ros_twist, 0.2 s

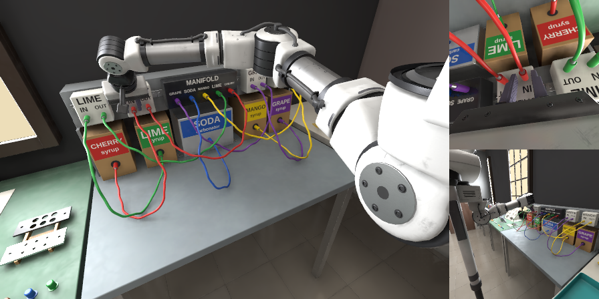R 901 259 267, 64 -1 -77, 2 100 0, 28. Base. Camera 184 253 499, 77 -34 -54, -43 -90 -5

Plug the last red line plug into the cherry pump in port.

twist: {linear: {x: -0.133, y: -0.058, z: 0.113}, angular: {x: -0.01, y: 0.05, z: 0.00}}
gripper: {position: 0.028}
cmd_vel: {linear: {x: 0.000, y: 0.000}, angular: {z: 0.00}}
